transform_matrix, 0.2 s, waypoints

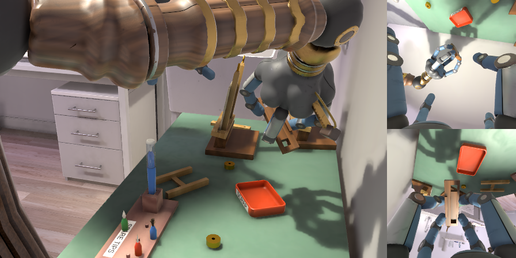R 651 -9 1007, -10 65 -75, -93 20 30, 47, tips 0 -32 178, 35 1 178, 0 35 177, -32 0 178. L 517 82 1118, 73 -52 -45, -9 57 -81, 138, tips 0 79 179, 145 0 159, 0 -79 179, -146 0 157. Camera 555 -733 1283, -8 92 -39, 100 9 1
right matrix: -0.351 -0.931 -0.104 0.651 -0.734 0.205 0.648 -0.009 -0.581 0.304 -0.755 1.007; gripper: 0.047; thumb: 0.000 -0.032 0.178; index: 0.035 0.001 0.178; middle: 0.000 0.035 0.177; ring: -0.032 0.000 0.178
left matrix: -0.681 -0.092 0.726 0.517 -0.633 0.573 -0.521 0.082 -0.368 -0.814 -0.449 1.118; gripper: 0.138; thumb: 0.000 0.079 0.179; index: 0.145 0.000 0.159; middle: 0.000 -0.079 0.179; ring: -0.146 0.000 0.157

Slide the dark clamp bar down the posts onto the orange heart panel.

right matrix: -0.283 -0.950 -0.132 0.632 -0.665 0.096 0.741 -0.028 -0.691 0.297 -0.658 1.037; gripper: 0.032; thumb: 0.000 -0.026 0.175; index: 0.024 0.000 0.174; middle: -0.001 0.026 0.174; ring: -0.023 0.002 0.174
left matrix: -0.709 -0.172 0.684 0.516 -0.669 0.470 -0.576 0.066 -0.222 -0.866 -0.448 1.126; index: 0.147 0.000 0.157; ring: -0.147 0.000 0.158
